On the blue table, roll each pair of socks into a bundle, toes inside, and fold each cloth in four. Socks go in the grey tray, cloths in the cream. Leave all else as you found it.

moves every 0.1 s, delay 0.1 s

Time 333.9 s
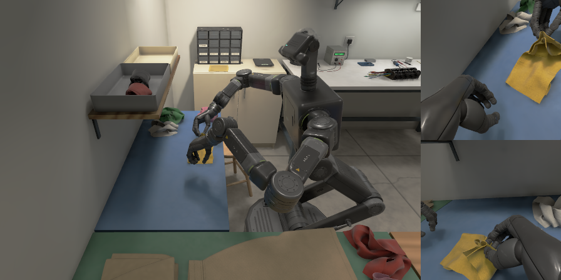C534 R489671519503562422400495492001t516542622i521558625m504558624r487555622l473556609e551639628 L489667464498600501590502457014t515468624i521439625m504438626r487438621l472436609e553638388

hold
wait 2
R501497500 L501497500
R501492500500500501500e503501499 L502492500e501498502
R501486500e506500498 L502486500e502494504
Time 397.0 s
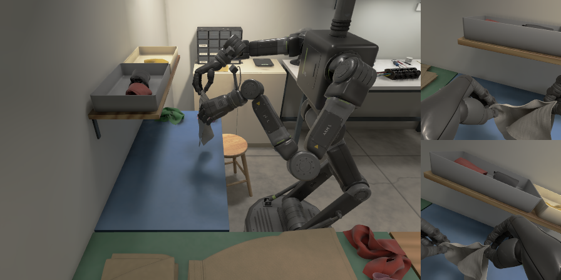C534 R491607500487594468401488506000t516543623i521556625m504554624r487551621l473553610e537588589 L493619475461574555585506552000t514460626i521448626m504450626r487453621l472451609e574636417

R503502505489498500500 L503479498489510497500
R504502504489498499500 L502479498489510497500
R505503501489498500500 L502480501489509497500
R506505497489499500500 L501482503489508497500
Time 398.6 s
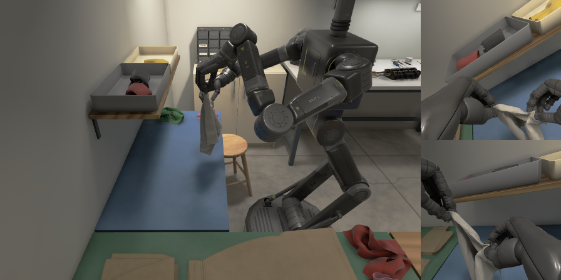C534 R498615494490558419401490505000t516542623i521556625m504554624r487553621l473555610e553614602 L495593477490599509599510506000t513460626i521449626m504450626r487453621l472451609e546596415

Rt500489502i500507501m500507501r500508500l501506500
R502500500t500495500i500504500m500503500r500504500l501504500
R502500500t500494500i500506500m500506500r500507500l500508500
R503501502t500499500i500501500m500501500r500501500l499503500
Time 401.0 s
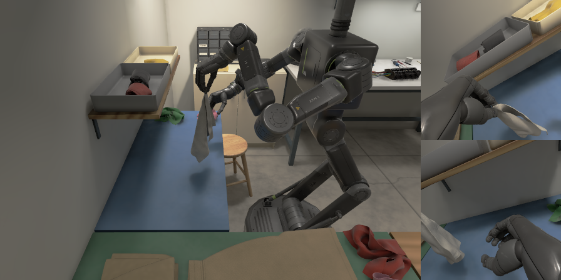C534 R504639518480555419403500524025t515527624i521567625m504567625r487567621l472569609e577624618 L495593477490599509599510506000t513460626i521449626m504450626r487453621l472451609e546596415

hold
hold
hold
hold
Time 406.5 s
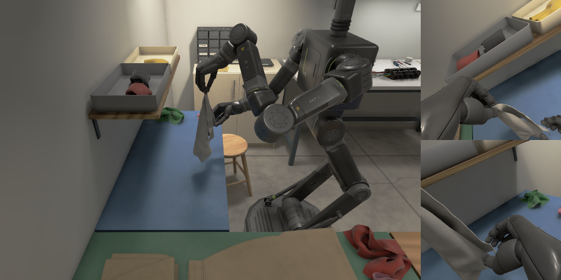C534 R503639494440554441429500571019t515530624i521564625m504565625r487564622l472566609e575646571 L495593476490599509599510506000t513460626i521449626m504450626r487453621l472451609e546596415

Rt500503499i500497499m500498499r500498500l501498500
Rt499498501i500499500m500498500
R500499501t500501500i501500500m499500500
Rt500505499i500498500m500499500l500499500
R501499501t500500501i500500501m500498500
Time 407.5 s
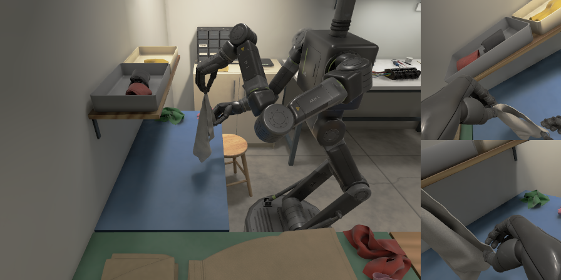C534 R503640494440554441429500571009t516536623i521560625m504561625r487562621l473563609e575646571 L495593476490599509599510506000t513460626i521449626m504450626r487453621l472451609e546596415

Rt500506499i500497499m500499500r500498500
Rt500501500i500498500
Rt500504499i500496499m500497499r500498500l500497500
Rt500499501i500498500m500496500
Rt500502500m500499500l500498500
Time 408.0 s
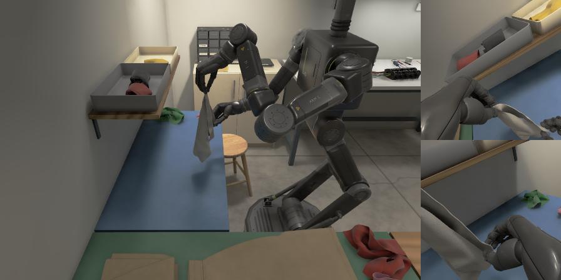C534 R503640494440554441429500571006t515537624i521558625m504560625r487559622l472561609e575646571 L495593476490599509599510506000t513460626i521449626m504450626r487453621l472451609e546596415

Rt500499501m500499501
Rt500501500m500499500r500496500l500496500
Rt501506498i500497499m500498499r500495500l500495500
R500499502t500504500i500496500m500495499
Rm500495500r500496500l500497500
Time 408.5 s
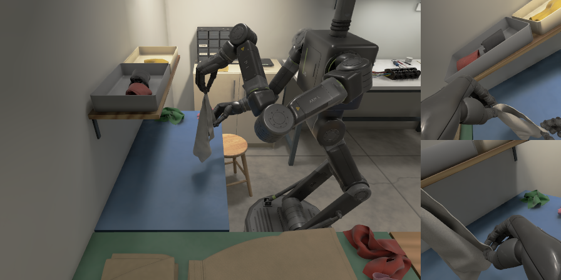C534 R503640494440554441429500571000t516541623i521556625m504556625r487554622l472555609e575646571 L495593476490599509599510506000t513460626i521449626m504450626r487453621l472451609e546596415

R501499501i500497501r500495500l500495500
Rt500504500i500495500m500496500r500495500l500495500
Rt500505500i500494499m500495500r500496500
Rt500506500i500493498m500495500
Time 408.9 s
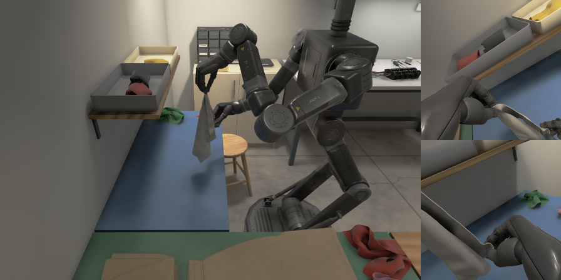C534 R503640494440554441429500571000t515540625i521554626m504552626r487548622l472550609e575646571 L495593476490599509599510506000t513460626i521449626m504450626r487453621l472451609e546596415

Rt500505498i500495498m500499499
Rt500512496i499492498m501497498
Rt501518493i498489496m501495497
Rt501519493i498489496
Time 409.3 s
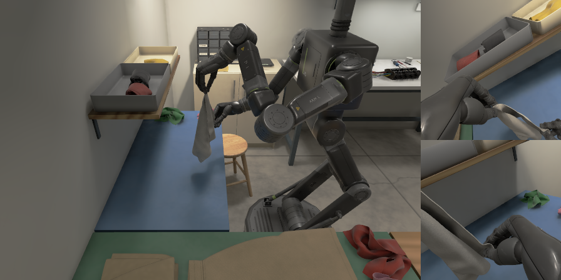C534 R503640494440554441429500571000t515540625i522552626m504551626r487547622l472549609e575646571 L495593476490599509599510506000t513460626i521449626m504450626r487453621l472451609e546596415

Ri499489496
hold
hold
hold
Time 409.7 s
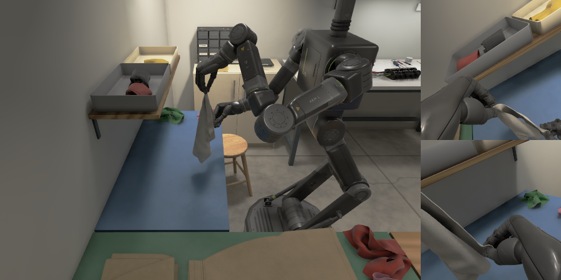C534 R503640494440554441429500571000t515540625i522552626m504551626r487547622l472549609e575646571 L495593476490599509599510506000t513460626i521449626m504450626r487453621l472451609e546596415

hold
hold
R501498502
hold
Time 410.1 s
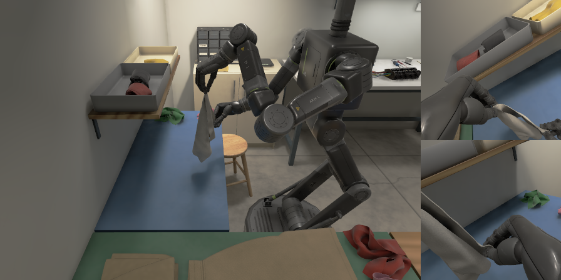C534 R503640494440554441429500571000t515540625i522551626m504551626r487547622l472549609e575646571 L495593476490599509599510506000t513460626i521449626m504450626r487453621l472451609e546596415

hold
hold
hold
hold
hold
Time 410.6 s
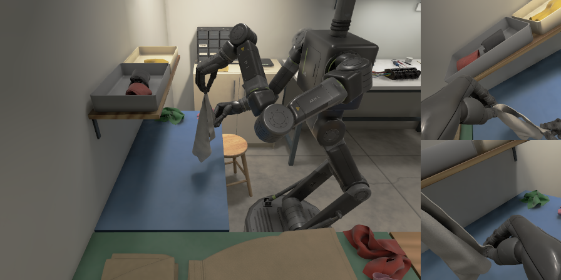C534 R503639494440554441429500571000t515540625i522551626m504551626r487547622l472549609e575646572 L495593476490599509599510506000t513460626i521449626m504450626r487453621l472451609e546596415

hold
hold
hold
R501496505504496498500 L503503497501500501500e505501492
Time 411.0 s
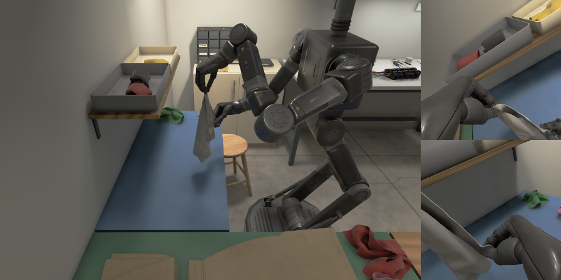C534 R503639494440554441429500571000t515540625i522551626m504551626r487547622l472549609e575646572 L495593476490599509599510506000t513460626i521449626m504450626r487453621l472451609e546596415

R501492510508492497500 L505508494e509502486
R500490513509490496500 L506510492501501501500e512503482
R500491513509490496500 L506509492502501500500e512503483
R500492512510490496500 L505509492502501500500e512505485
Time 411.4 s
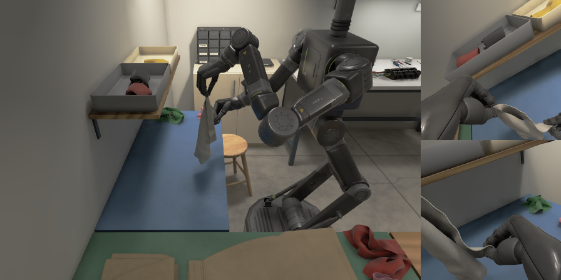C534 R503637497448562441423496564000t515540625i522551626m504551626r487547622l472549609e572643577 L496596474489599510599511505000t513460626i521449626m504450626r487453621l472451609e549597410

R500491512510490496500 L505509492
R500491512510490496500 L505509492501501501500
R501491512509490496500 L505509492502501501500
R501491511509490496500 L505509492502501501500
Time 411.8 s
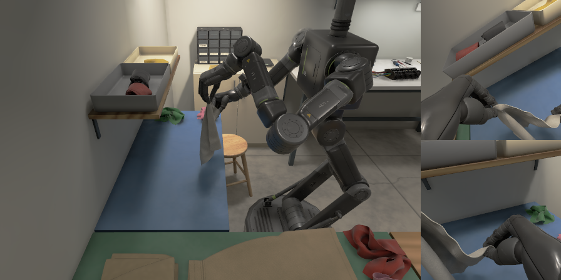C534 R503635503461573444414493551000t515540625i522552626m504551626r487547622l472549609e566638583 L498601470488598513599511504000t513460626i521449626m504450626r487453621l472451609e554599405

R500491511510490497500 L505509492501501501500
R500490509510490498500e485483511 L505511493501501501500
R500489506510491499500e485482508 L505513495502501500500
R500488505511491499500 L505514496502501500500
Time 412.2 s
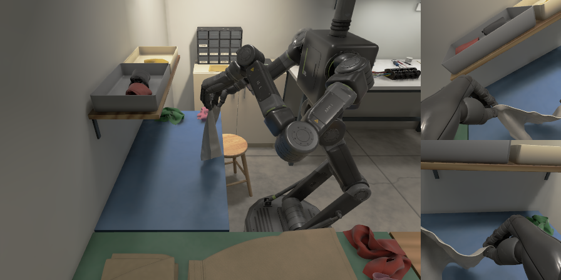C534 R503631507473583451407491536000t515540625i522552626m504551626r487547622l472549609e561632589 L499605467487598516599512503000t513460626i521449626m504450626r487453621l472451609e560603400

R500488505511491500500 L505513496501501501500
R500488504510491500500 L505514496501501501500
R501488504510491500500 L505513496502501501500e514512494
R501487505511491500500 L505514496502501501500
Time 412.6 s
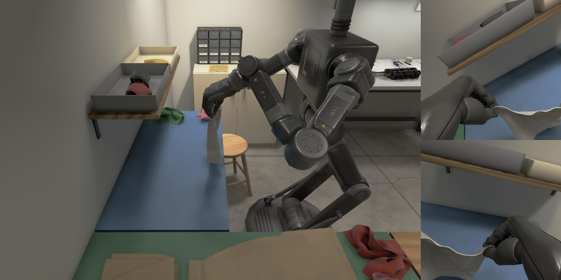C534 R503627509479590461403487521000t515541625i522552626m504551626r487547622l472549609e555625590 L501612465487597518599513502000t513460626i521449626m504450626r487453621l472451609e566606396

R500488505511491499500 L505514496
R500488504510491499500 L505513496501501501500
R500489504509491500500 L505513496502501501500
R501492503506495500500 L504507498
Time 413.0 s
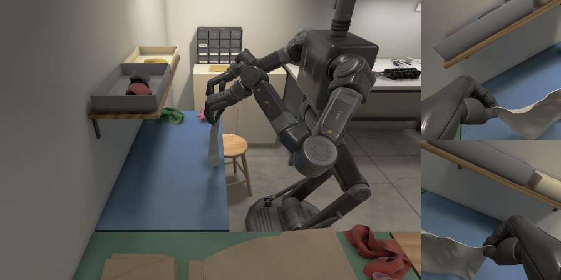C534 R503622511485595474401485505000t515541625i522552626m504551626r487547622l472549609e550618591 L502618463486597521599514501000t513460626i521449626m504450626r487453621l472451609e572610393

L502502500
hold
hold
hold
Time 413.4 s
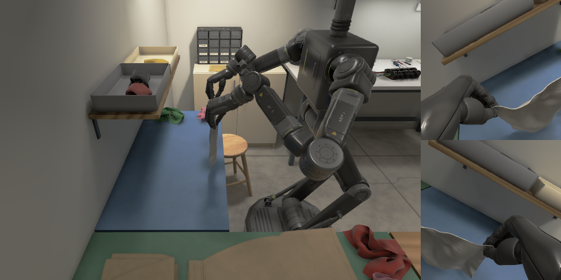C534 R503621512486597479401485500000t515541625i522552626m504551626r487547622l472549609e548616591 L503621462486596522599515501000t513460626i521449626m504450626r487453621l472451609e575611392

hold
hold
hold
hold
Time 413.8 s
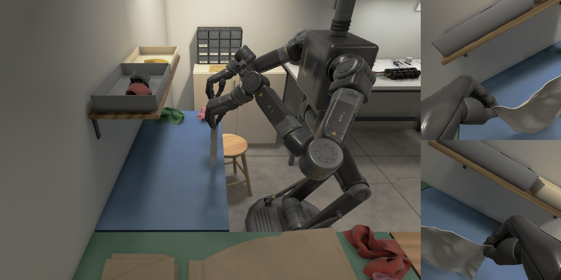C534 R503621512486597478401485500000t515541625i522552626m504551626r487547622l472549609e548616591 L503621462486597522599515501000t513460626i521449626m504450626r487453621l472451609e575611392

hold
hold
hold
hold
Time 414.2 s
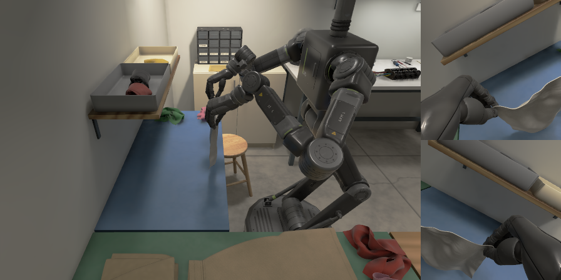C534 R503621512486597478401485500000t515541625i522552626m504551626r487547622l472549609e548616591 L503621462486597522599515501000t513460626i521449626m504450626r487453621l472451609e575611392

hold
hold
hold
hold
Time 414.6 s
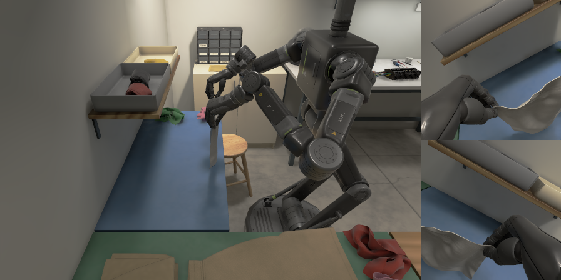C534 R503621512486597478401485500000t515541625i522552626m504551626r487547622l472549609e548616591 L503621462486597522599515501000t513460626i521449626m504450626r487453621l472451609e575611392

hold
hold
hold
hold
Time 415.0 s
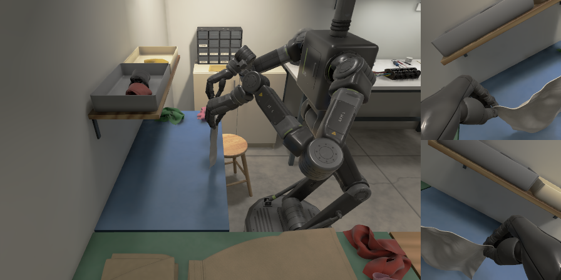C534 R503621512486597478401485500000t515541625i522552626m504551626r487547622l472549609e548616591 L503621462486597522599515501000t513460626i521449626m504450626r487453621l472451609e575611392

hold
R503506502 L503505501
R505513502 L505513500
R507516502 L507516500
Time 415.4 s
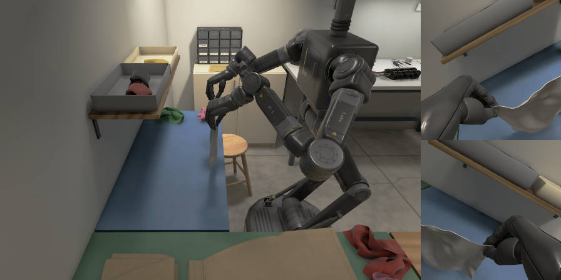C534 R504623512486597478401485500000t515541625i522552626m504551626r487547622l472549609e549616591 L503623462486597522599515501000t513460626i521449626m504450626r487453621l472451609e575611392

R507516502 L507516501
R506516502e508506507 L506515501
R504515502 L504515500
R495512502 L495511500
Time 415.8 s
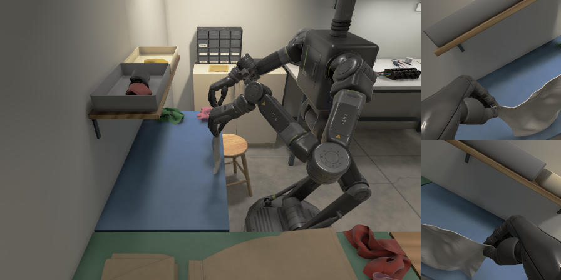C534 R506629512486597478401485500000t515541625i522552626m504551626r487547622l472549609e552620594 L506629462486597522599515501000t513460626i521449626m504450626r487453621l472451609e580613390

R485508501 L486508501
R480506501 L480506501
R479506501 L479507501
R481508502 L481508501
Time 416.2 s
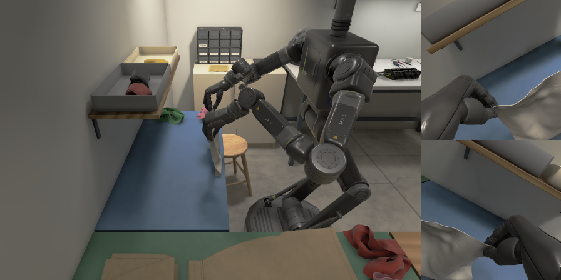C534 R499634513486597479401486500000t515541625i522552626m504551626r487547622l472549609e553621594 L499634462486597522599514501000t513460626i521449626m504450626r487453621l472451609e579615392

R483510501 L483510501
R484511501 L484510501
R484511501 L483510500
R483511501 L483511501
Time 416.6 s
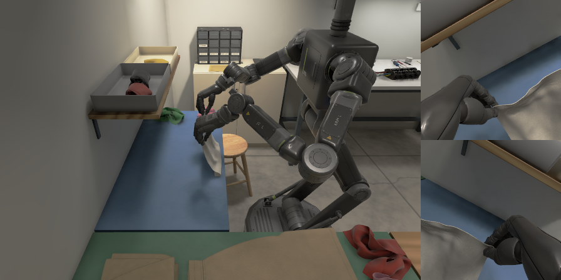C534 R492638513486597478401486500000t515541625i522552626m504551626r487547622l472549609e553621593 L492638462486597522599514500000t513460626i521449626m504450626r487453621l472451609e576618396

R483511501500500501500e498498498 L483511501
R483513501500500502500 L483512501500500502500
R484514501500500503500 L484514500500500503500
R485515500500500503500 L485516501500500503500
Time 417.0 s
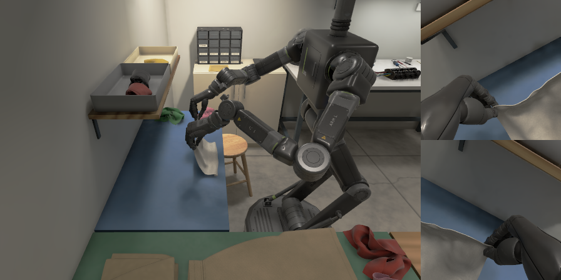C534 R483645513484596479401484500000t515541625i522552626m504551626r487547622l472549609e552621592 L483645462485596522599516500000t513460626i521449626m504450626r487453621l472451609e573619399

R484514501500500503500 L484515501500500503500
R483514501500500503500 L484514501500500503500
R483515501499500503500 L483514500500499503500
R484515500499500503500 L483515500500499503500
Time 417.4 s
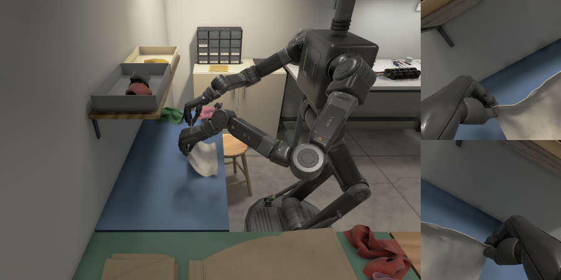C534 R475652513481596479402480500000t515541625i522552626m504551626r487547622l472549609e553622589 L476652462481596522598519500000t513460626i521449626m504450626r487453621l472451609e572622403

R484515501500500503500 L484515500499500503500
R484514501500500503500 L484514501500500503500
R485513501500500503500 L485512501500500503500
R491508501 L491508501
